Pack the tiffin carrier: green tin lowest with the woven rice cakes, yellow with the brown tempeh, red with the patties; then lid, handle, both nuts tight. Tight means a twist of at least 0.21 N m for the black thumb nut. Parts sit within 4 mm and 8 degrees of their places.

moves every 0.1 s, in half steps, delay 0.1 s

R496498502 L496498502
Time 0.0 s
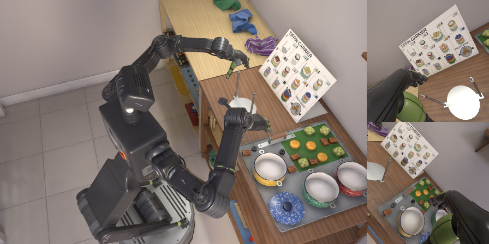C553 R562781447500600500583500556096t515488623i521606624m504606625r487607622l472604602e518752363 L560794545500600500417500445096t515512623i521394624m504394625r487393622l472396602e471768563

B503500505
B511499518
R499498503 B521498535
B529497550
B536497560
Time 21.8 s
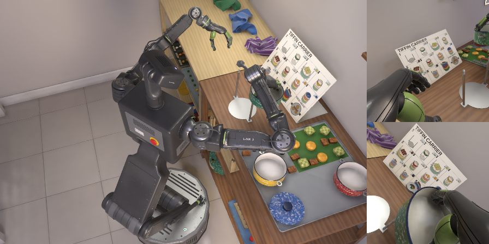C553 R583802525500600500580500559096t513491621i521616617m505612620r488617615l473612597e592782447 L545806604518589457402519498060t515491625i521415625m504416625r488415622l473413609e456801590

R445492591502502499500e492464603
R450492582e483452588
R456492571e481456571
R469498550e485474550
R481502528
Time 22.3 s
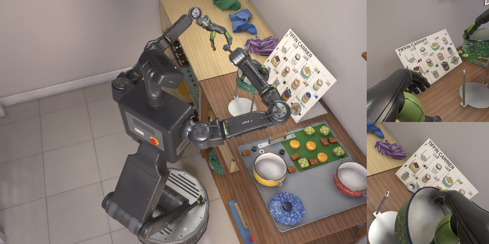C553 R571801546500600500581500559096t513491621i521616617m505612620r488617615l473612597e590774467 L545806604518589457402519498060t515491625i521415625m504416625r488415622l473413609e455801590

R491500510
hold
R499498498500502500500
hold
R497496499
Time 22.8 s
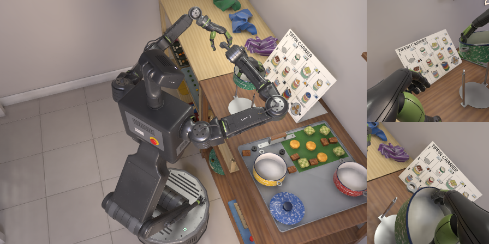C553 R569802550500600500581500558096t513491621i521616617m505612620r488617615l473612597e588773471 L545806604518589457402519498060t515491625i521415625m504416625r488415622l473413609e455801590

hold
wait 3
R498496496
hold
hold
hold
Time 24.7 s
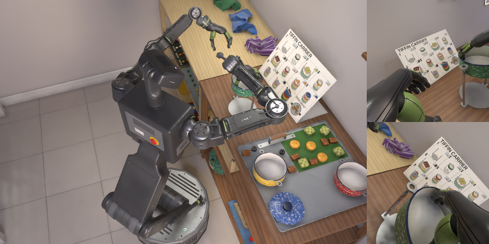C553 R568816552504600501579497561096t513491621i521616617m505612620r488617615l473612597e590780472 L545806604518589457402519498060t515491625i521415625m504416625r488415622l473413609e455801590

hold
hold
R497508499499498498500
R499518498e501502497
R499522498500498500500
R499516498
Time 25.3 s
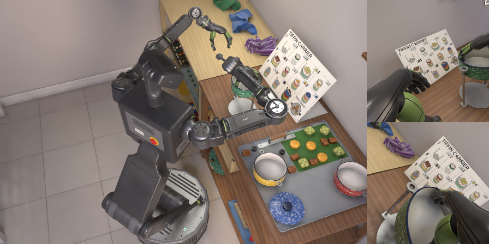C553 R568819552505600500578496562096t513491621i521616617m505612620r488617615l473612597e590780472 L545806604518589457402519498060t515491625i521415625m504416625r488415622l473413609e455801590

R497510499
hold
hold
hold
hold
R497504499
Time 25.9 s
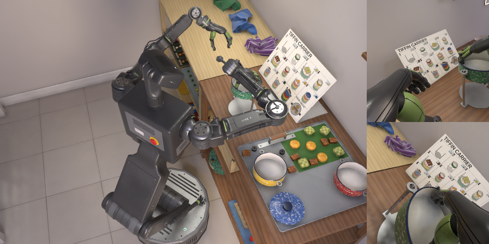C553 R568822552504600500578497563096t513491621i521616617m505612620r488617615l473612597e590781472 L545806604518589457402519498060t515491625i521415625m504416625r488415622l473413609e455801590

R497510499500502500500
R497514499
R497512499
hold
hold
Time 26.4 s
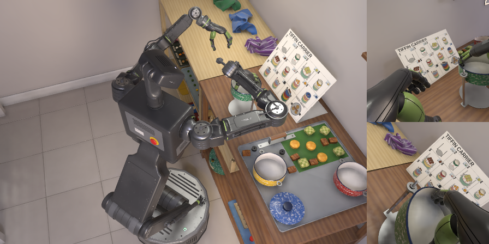C553 R568825552504600500578497562096t513491621i521616617m505612620r488617615l473612597e590783472 L545806604518589457402519498060t515491625i521415625m504416625r488415622l473413609e455801590

hold
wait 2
R499514498
R499532498
R497552497
R499564498
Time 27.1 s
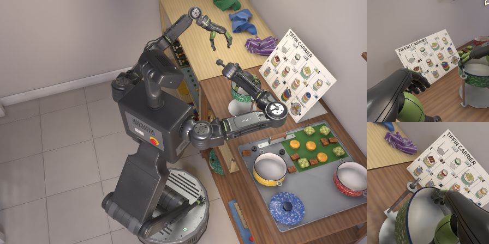C553 R568829552504600500578497562096t513491621i521616617m505612620r488617615l473612597e590785472 L545806604518589457402519498060t515491625i521415625m504416625r488415622l473413609e455801590

R499570498
R499570498e500528504
R497568497
R497566497499500498500
R497554499
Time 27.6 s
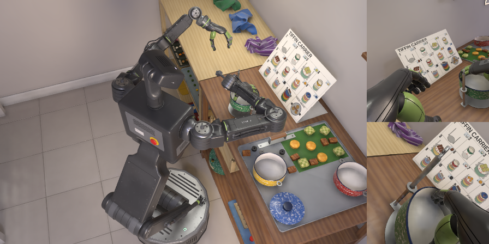C553 R568848552504600500578497562096t513491621i521616617m505612620r488617615l473612597e591794472 L545806604518589457402519498060t515491625i521415625m504416625r488415622l473413609e455801590

R497544499
R499530498
R499522498
hold
R497500499
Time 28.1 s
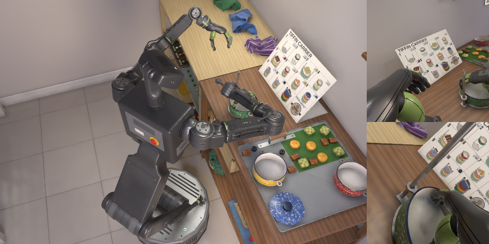C553 R568860552504600500578497562096t513491621i521616617m505612620r488617615l473612597e590800473 L545806604518589457402519498060t515491625i521415625m504416625r488415622l473413609e455801590

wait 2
R497498499t501485495m499504499
Rt501488497i499498502m499486500r499494502l499501499
Rt501492499i497494504m500453490r500459501l500482509
Rt501497501i496490506m501437468r501430478l503448505
Rt502500502m502450457r502436455l506431479
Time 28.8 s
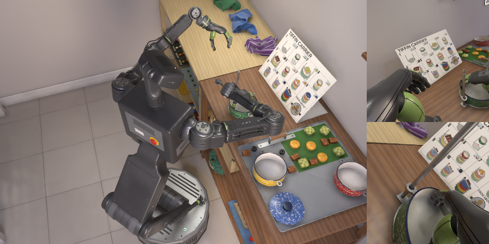C553 R568860552504600500579497562094t513487621i519612621m504580616r488590618l473602603e590800473 L545806604518589457402519498060t515491625i521415625m504416625r488415622l473413609e455801590

Ri497495502m501478470r503466456l505449455
R499498498m501495487l503479461
R499498498m501499494l500498480
Rr500500494l501500494
hold
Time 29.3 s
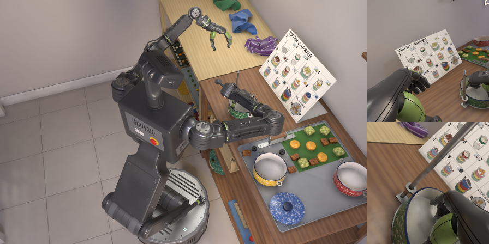C553 R568860552504600500578497562071t515488623i515604624m506544576r490540571l478539561e590800473 L545806604518589457402519498060t515491625i521415625m504416625r488415622l473413609e456801590

hold
hold
hold
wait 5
R497480499t500515501i500489501
R500460500t500516501i500488501
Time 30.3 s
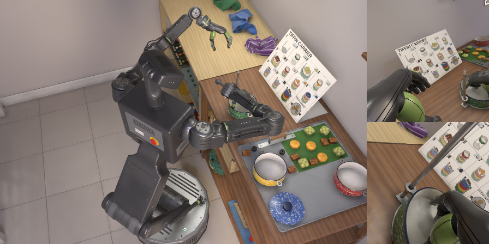C553 R568860552504600500579497562070t515488623i515603624m506544575r490540566l479539559e590800473 L545806604518589457402519498060t515491625i521415625m504416625r488415622l473413609e456801590

R504434498503500501500t500514500i500488500e506464489
R514414496t500512500i500490500
R538410488505500502500t500507500i500490500
R564418481507502506500t500507500i500495500
R579424475510502509500t500503500i500496500
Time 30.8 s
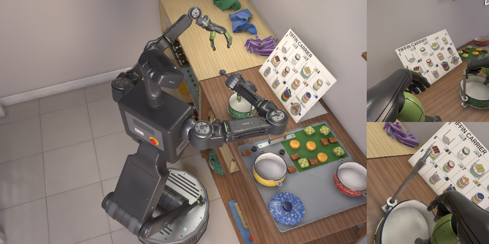C553 R574841550503600503579496562039t515510624i515583626m506544575r490540566l479539559e592792467 L545806604518589457402519498060t515491625i521415625m504416625r488415622l473413609e455801590

R584428473512502508500t500508500i500494500m500500499r500500499
R587442465511502506500t500499500i500499500e501484421
R591456459509504507500t500508499i500492499m500500498l500501499
R593474449509504507500t500497500i500502500m500499500l500501500
R593488443511502506500
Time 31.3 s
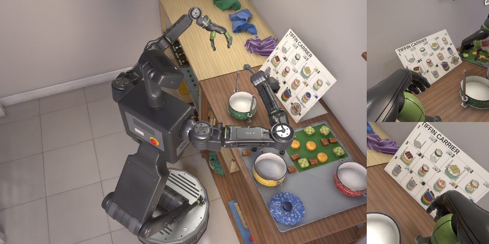C553 R598825542496599512581496559029t515516624i515577625m506544573r490540566l479539559e593787446 L545806604518589457402519498060t515491625i521415625m504416625r488415622l473413609e455801590

R592500436511502506500m500500501r500500501l500500501
R592508435511502506500
R588516436511504506500
R587522439511504506500
R586530441511502506500
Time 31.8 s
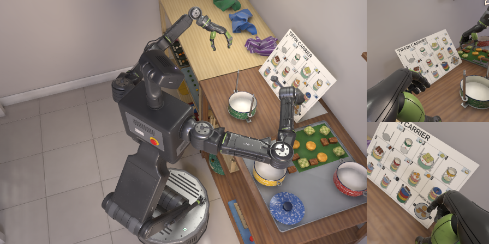C553 R624828526490597522582495557035t515512624i515581626m506544574r490540566l478539560e589791427 L545806604518589457402519498060t515491625i521415625m504416625r488415622l473413609e455801590

R585538444511502506500
R583546445511504506500
R579552446509504505500
R569554453508502503500e505506507
R554552464508502503500
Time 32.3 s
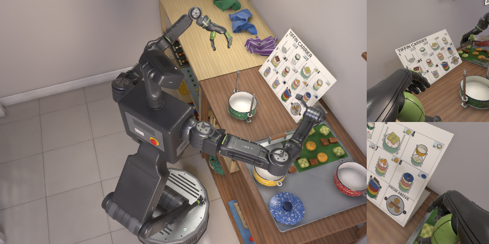C553 R647840511484594531584496555035t515512624i515581626m506544574r490540566l478539560e587794421 L545806604518589457402519498060t515491625i521415625m504416625r488415622l473413609e455801590

R532542478
R511534491
R499516498
hold
hold
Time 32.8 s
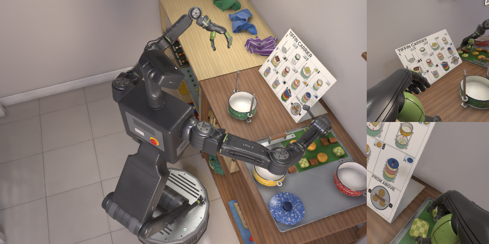C553 R653850507484593534584495554035t515512624i515581626m506544574r490540566l478539560e587796423 L545806604518589457402519498060t515491625i521415625m504416625r488415622l473413609e455801590

R498496501
hold
R496498502
R496506502500498500500
R495518504500496500500t500504500i500496500
R496532506t500506500m500500499r500500499l501500499
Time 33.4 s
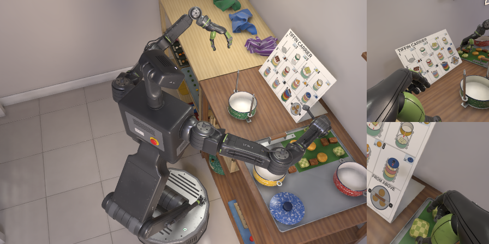C553 R653851508483593534584495554035t515512624i515581626m506544574r490540566l478539560e588796424 L545806604518589457402519498060t515491625i521415625m504416625r488415622l473413609e455801590

R496540506500498500500t500504500m499500500l501500500
R496534502t500505500i500496500m500500499l500500499
R496522500i500495500m500500501l500499500
R497512499t500504500i500495500
R497506499t500504500i500498500l500500501
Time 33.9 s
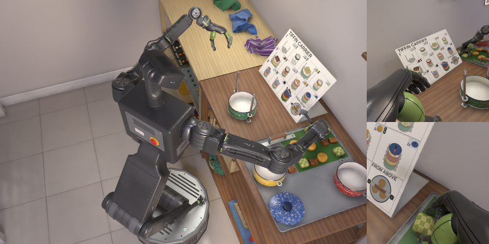C553 R653860509483593534583495556026t515519624i515575626m506544574r490540566l478539559e588798426 L546806604518589457402519498060t515491625i521415625m504416625r488415622l473413609e455801590

Rt500503499i500496499m500500499l500501500
Rt500506499i501492499m500500497r500500497l501501498
hold
Rt500506499i501492499m500500497r500500497l501500497
R496496500t500507499i500493499m500500497r500500497
R496482500m500500497l500500498
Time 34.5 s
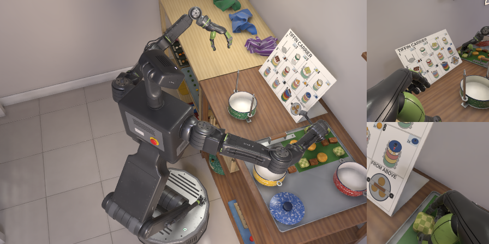C553 R653861509483593534583495556023t515520624i516573625m506544571r490540563l479540557e588799426 L545806604518589457402519498060t515491625i521415625m504416625r488415622l473413609e455801590

R493464503m500500497r500500497l500500498
R480442513502502499500
R466426521t501507499i501493499m500500497r500501498l500501498
R452418531500504500500
R446416536498506501500
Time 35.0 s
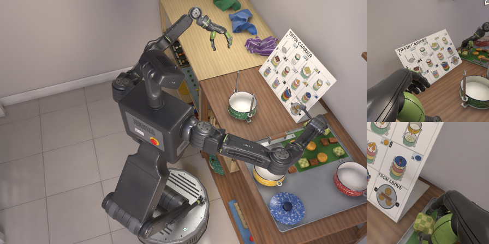C553 R649850511483592534583495555022t515521624i515571625m506544567r490540559l479540554e587796423 L545806604518589457402519498060t515491625i521415625m504416625r488415622l473413609e455801590

R441418540500506500500t500507499m500501498r500501499l500501499
R438420544500506500500
R434430548500506500500e506484515 Le502498499
R429438557500506500500e510484524
R425452563500506500500e513488536
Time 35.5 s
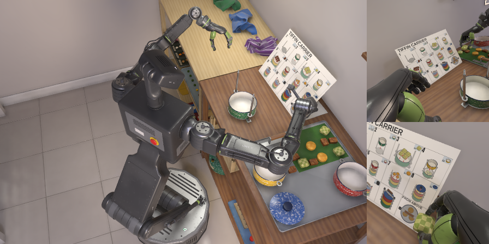C553 R632828524486593535587495549021t515522624i515571625m506545564r490541558l478541553e588791424 L545806604518589457402519498060t515491625i521415625m504416625r488415622l473413609e455801590

R422464566500506500500e515490546
R423476570500506500500
R422486573500504500500
R420492573500504500500t501507499i501493499r500501499
R420494573498506501500
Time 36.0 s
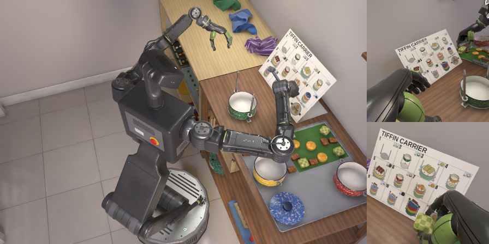C553 R612821542488593536589494545021t515522624i515571625m506545564r490542558l478541553e592789438 L545806604518589457402519498060t515491625i521415625m504416625r488415622l473413609e455801590

R420498571500506500500e509488581
R417504566500506500500
R414518554500506500500
R413534540500508500500
R418552518500508500500
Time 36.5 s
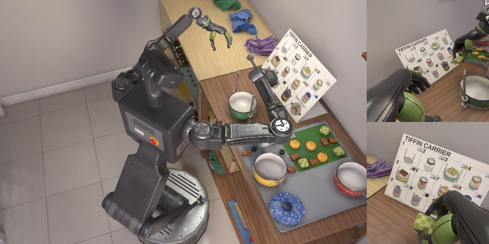C553 R589824559489593536592495540020t515522624i516570625m506545564r490542557l478541553e593789459 L545806604518589457402519498060t515491625i521415625m504416625r488415622l473413609e455801590

R426566495500508500500
R442570477500506500500e497528514
R456564469500504500500e500524500
R473546472500504500500e499516498
R483530481e499516498
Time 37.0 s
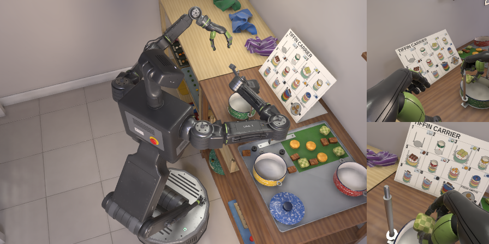C553 R575840557491592537594495534020t515522624i516570625m506545564r490542557l478541552e592794462 L545806604518589458402519498060t515491625i521415625m504416625r488415622l473413609e455801590

R492510492
R496506495
hold
hold
R500508500
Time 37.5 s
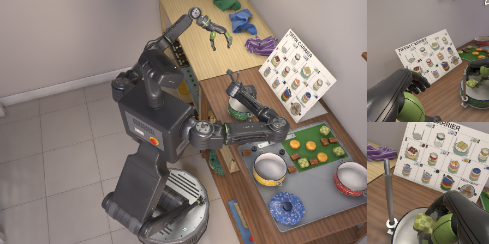C553 R573844555491592537594496533020t515522624i516570625m506545564r490542557l478541552e592796462 L545806604518589457402519498060t515491625i521415625m504416625r488415622l473413609e455801590

R502520504499500498500
R501534506
R502542510
R501540508
R502532506
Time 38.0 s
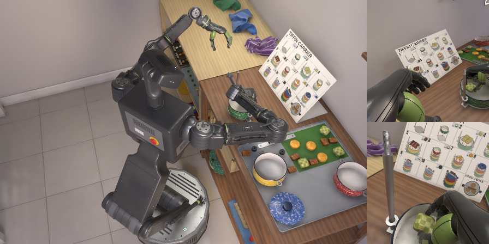C553 R573853556492593536594495533020t515522624i516570625m506545564r490542557l478541552e592800463 L545806604518589457402519498060t515491625i521415625m504416625r488415622l473413609e455801590

R502524504
R502518504t501505499i500495499e499504507
R498510501t500502500i500498500
R498502501t500499500i500501500
R497500499t500497500i501503500
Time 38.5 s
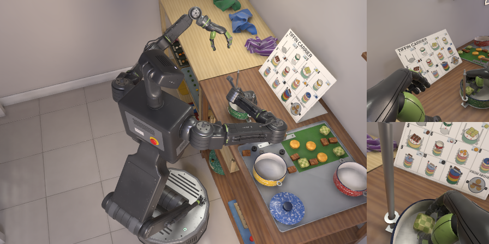C553 R574858557492593537594495533021t515522624i515571626m506545564r490542557l478541552e591803464 L545806604518589457402519498060t515491625i521415625m504416625r488415622l473413609e455801590

Rt500496500i500504500
hold
Ri500503500m500500501
R497494499i500502500m500499505r500499502l501498503
R497480499m500500506r500497504l500499503
R497464497m500500506r500498506l500500503
